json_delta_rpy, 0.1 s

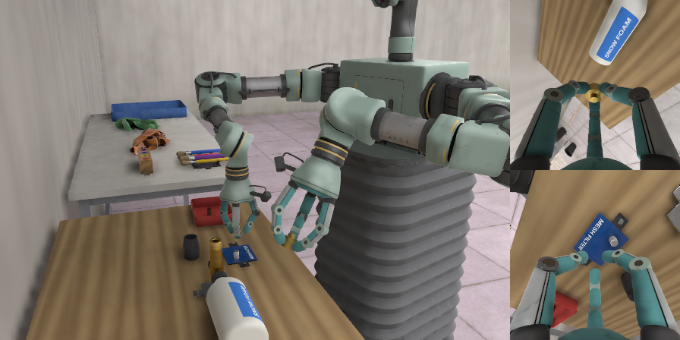R 423 -159 918, 0 0 -100, 99 -14 0, 26, tips 0 -21 146, 18 10 147, -18 10 146. L 541 222 1081, 50 1 -87, -62 -69 -37, 18, tips 0 16 146, 15 -9 147, -14 -9 146. Base. Camera 968 776 1433, -51 -80 -31, -84 54 -1

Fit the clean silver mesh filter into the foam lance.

{"right": {"position": {"x": 7.1, "y": 8.3, "z": -0.3}, "rotation": {"roll": 0.0, "pitch": 0.0, "yaw": 1.0}}, "left": {"grip": 0.02}}
